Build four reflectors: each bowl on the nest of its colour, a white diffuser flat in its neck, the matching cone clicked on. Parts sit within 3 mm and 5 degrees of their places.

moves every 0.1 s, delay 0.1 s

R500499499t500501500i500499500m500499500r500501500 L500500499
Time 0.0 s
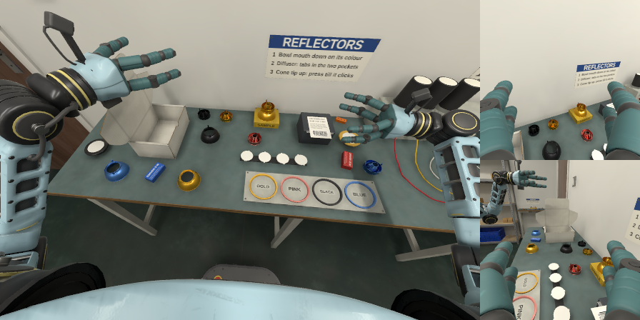C555 R571578344404507526526498596112t519434631i519566631m481566631r481434631e610591256 L452543349550507586586496450112t519566631i519434631m481434631r481566631e393595261

R494499498500500499500t500511500i500489500m500489500r500511500
R485499497499501497500t500513504i500480505m500480505r500520505
R471499495498502494500t500504500i500496500m500496500r500504500 L499499499
R458499494496503492500t500501499i500499499m500499499r500501499
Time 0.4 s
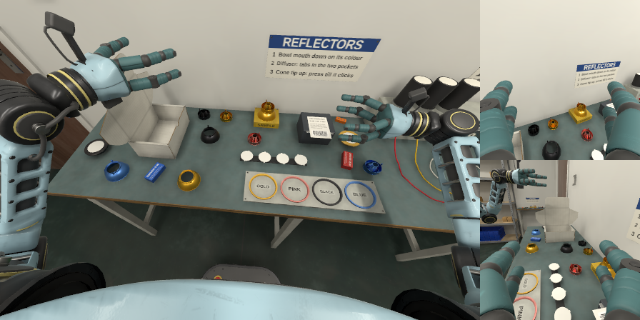C555 R568578344404509527527498596093t519444633i519554634m481554634r481446634e610591256 L453543349550507586586496450112t519566631i519434631m481434631r481566631e392595261

R446501492495503490500t500498498i500504497m500504497r500496497
R440504491495503490500t500501499i500500498m500500498r500500498
R438508491496503490500t500512502i500483502m500483502r500517502
R438512491496503491500t500530500i500455497m500455497r500545497
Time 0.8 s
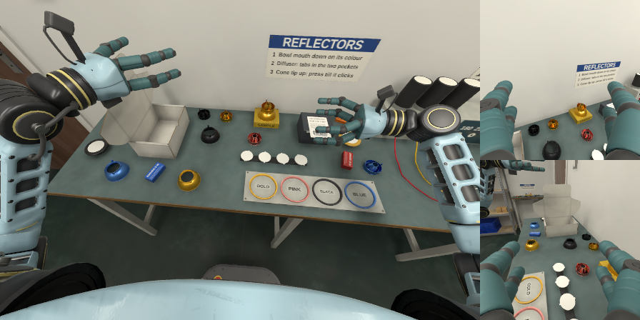C555 R548579342407523530530500595091t519446632i519553632m481553632r481447632e610591254 L452543349550507586586496450112t519566631i519434631m481434631r481566631e393595261

R438515491496503491500t500507500i500488501m500488501r500512501
R438517491495503490500t500489498i500514498m500514498r500485498
R438518491495504488500
R439520491494505485500i500519498m500519498
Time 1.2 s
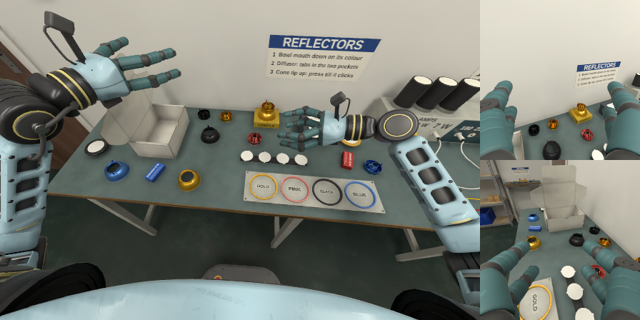C555 R529585340411534531533502594075t519451632i519542633m481542633r481457633e609591256 L452543349550507586586496450112t519566631i519434631m481434631r481566631e393595261

R440521491493505484500
R441522492493505484500r500497499
R441524492493505484500
R441525492493505485500
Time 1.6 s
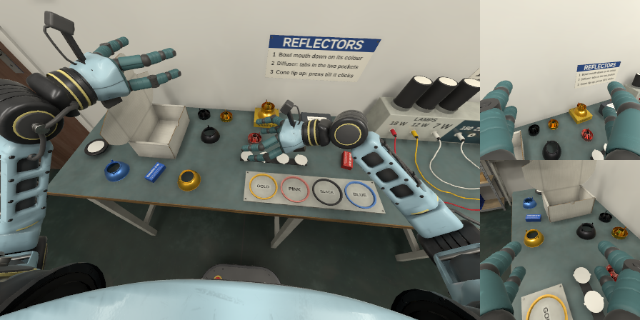C555 R506594337422554532540503592093t519445631i519555631m481555631r481445631e601592270 L452543349550507586587496450112t519566631i519434631m481434631r481566631e393595261

R441526492493505485500
R441527492494505486500
R442528492494505486500
R442528492494505487500
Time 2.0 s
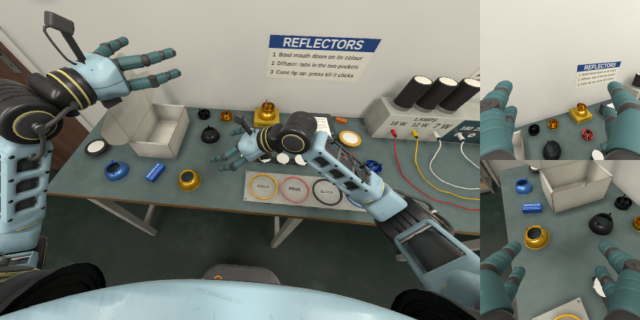C555 R486604334434568531545503589094t519445631i519555631m481555631r481445631e584595281 L452543349550507586587496450112t519566631i519434631m481434631r481566631e393595261

R443528492494504487500
R443528492495504487500 L501499498
R445527493495504487500
R448526493495504488500e441489512
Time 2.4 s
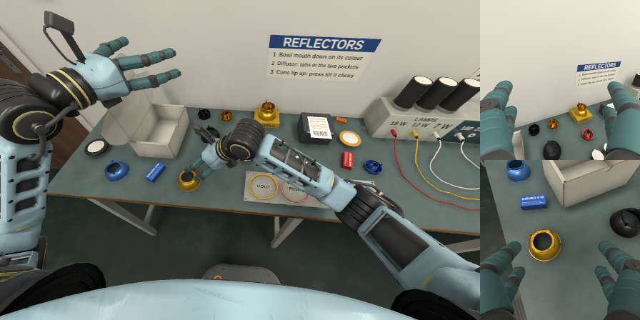C555 R469612333445578529549502587094t519445631i519555631m481555631r481445631e569595287 L452543349550507586587496450112t519566631i519434631m481434631r481566631e393595261

R458521494496503490500
R469516495497502493500
R482509496499502495500
R492504498500501498500
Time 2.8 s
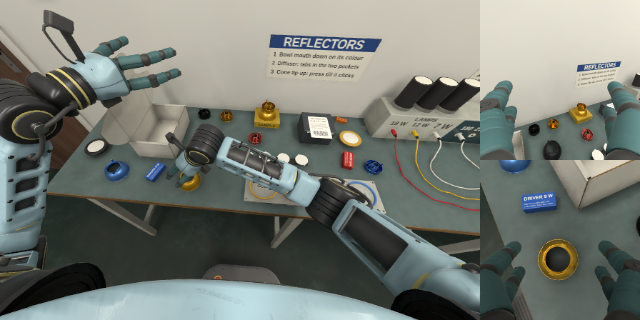C555 R455620331456586527552500585094t519445631i519555631m481555631r481445631e549591290 L453543349550507586586496450112t519566631i519434631m481434631r481566631e393594261

hold
hold
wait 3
R501499498
R502499498
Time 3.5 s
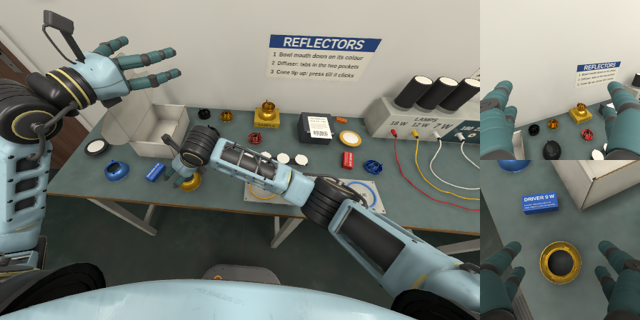C555 R454620331457586527553500585094t519445631i519555631m481555631r481445631e548590290 L453543349550507586586496450112t519566631i519434631m481434631r481566631e393595261

hold
hold
R501499499
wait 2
R499502499500497500500
R498505500500494500500
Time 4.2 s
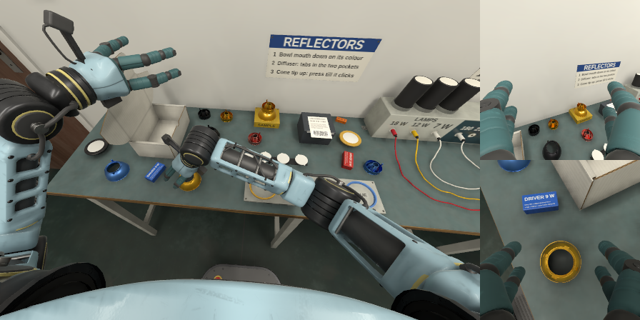C555 R454620331457586527553500585094t519445631i519555631m481555631r481445631e548591290 L453543349550507586586496450112t519566631i519434631m481434631r481566631e393595261

R496510501500490500500
R496513502500487500500
R495516503500486500500
R496518502500488500500
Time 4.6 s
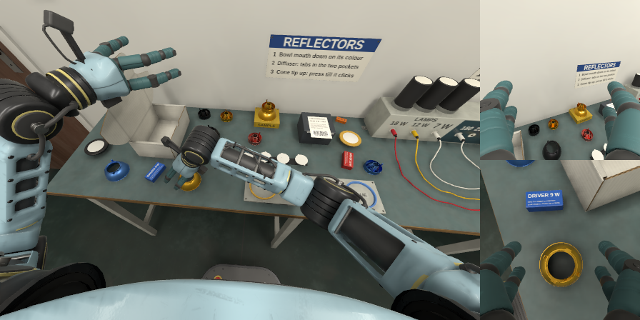C555 R453624331454586522542500591094t519445631i519555631m481555631r481445631e547590290 L453543349550507586586496450112t519566631i519434631m481434631r481566631e393595261

R497520501
R499521500500497501500
R501518499
R502514499
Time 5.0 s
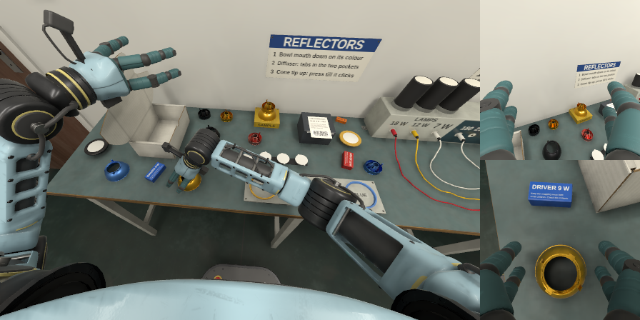C555 R451631332452586517534500594094t519445631i519555631m481555631r481445631e547591288 L453543349550507586586496450112t519566631i519434631m481434631r481566631e393595261

R502509499500500500500
R501504499
hold
hold
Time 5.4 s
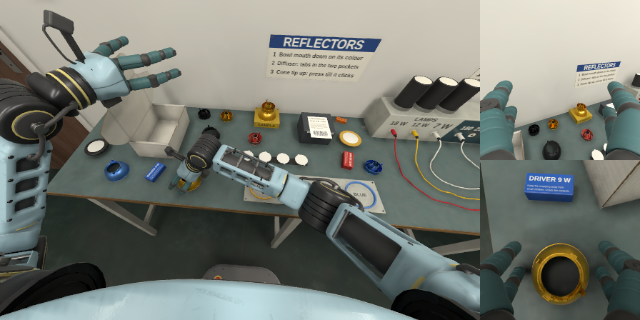C555 R451634332452586517534500594094t519445631i519555631m481555631r481445631e546592288 L453543349550507586586496450112t519566631i519434631m481434631r481566631e393595261

R501497499
R501493499t500505500i500494500m500494500r500506500
Rt500511500i500488500m500488500r500512500
Rt500511500i500488500m500488500r500512500
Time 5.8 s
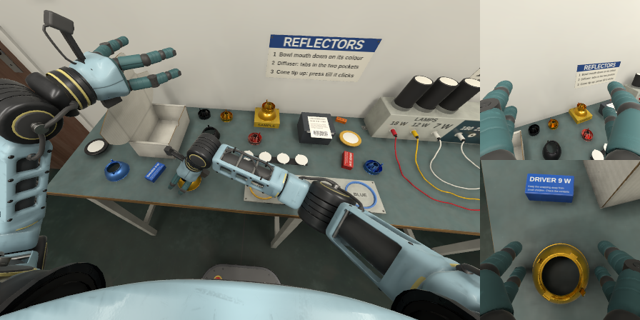C555 R451633332452586517534500594089t519448631i519553631m481553631r481447631e546592288 L453543349550507586586496450112t519566631i519434631m481434631r481566631e393595261

Rt500501500i500499500m500498500r500501500
Rt500504500i500493500m500492500r500507500
Rt500504500i500496500m500495500r500504500
Rt500504500
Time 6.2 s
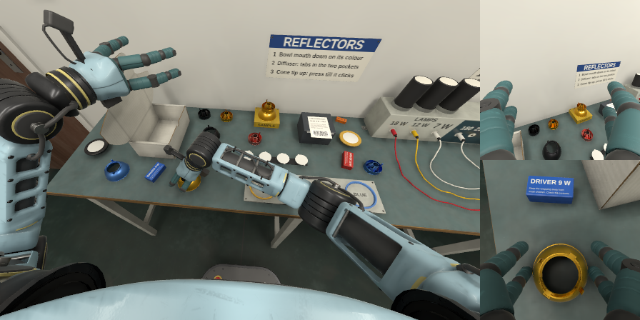C555 R451632332452586517534500594070t519456631i519543631m481544631r481456631e547592288 L453543349550507586586496450112t519566631i519434631m481434631r481566631e393595261

Rt500501500m500497500r500502500
Rt500504500i500493500m500491500r500509500
Rt500508499i500486499m500484499r500516499
Rt500510499i500484498m500481498r500519498
R501499499t500498500i500504500m500498500r500503500
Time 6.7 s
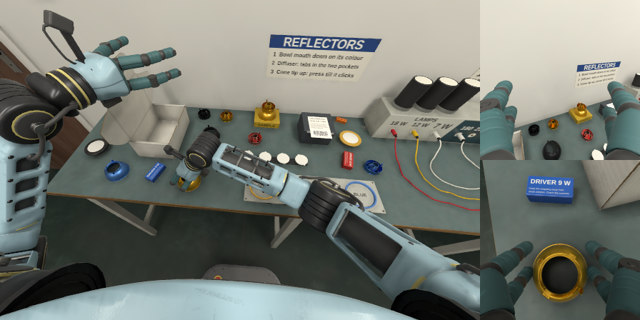C555 R451632332452586517534500594059t519461631i519536631m481543631r481457631e547592288 L453543349550507586586496450112t519566631i519434631m481434631r481566631e393595261

Rm500498500
Rm500497500r500503500
Rr500504500
Rm500495500r500505500
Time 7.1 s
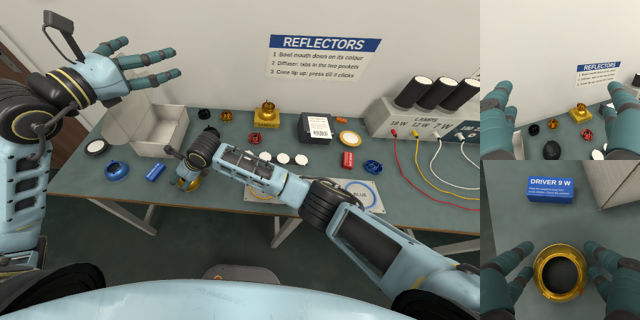C555 R452632332452586517534500594063t519460631i519539631m481543631r481457631e547592288 L453543349550507586586496450112t519566631i519434631m481434631r481566631e393595261

Rr500506500
Ri500501500m500494500
Rr500507500
Rm500493500
Rr500508500
Rm500492500
R501498499r500508500
R503491500m500491500r500509500
R507483501500501500500
R517479503500504500500m500490500e514495506
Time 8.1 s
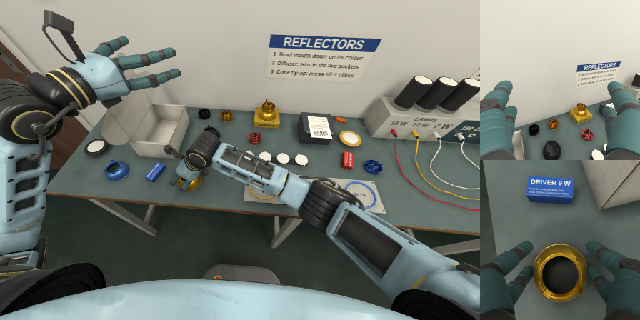C555 R452631332452586517534500594064t519460631i519540631m481543631r481457631e547592288 L453543349550507586586496450112t519566631i519434631m481434631r481566631e393595261

R528480505500509500500r500510499
R539482508500514500500m500489500
R547484510500518500500r500511499
R553485511500521500500
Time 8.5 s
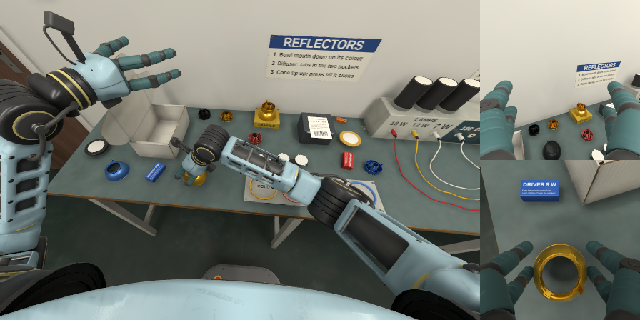C555 R460625334453586521542500591064t519460631i519540631m481543631r481458631e554591290 L453543349550507586586496450112t519566631i519434631m481434631r481566631e393595261

R555486511500522500500m500488500
R554487511500522500500r500511500
R552489511499522499500m500487499r500512500e531501495
R553491512499521499500
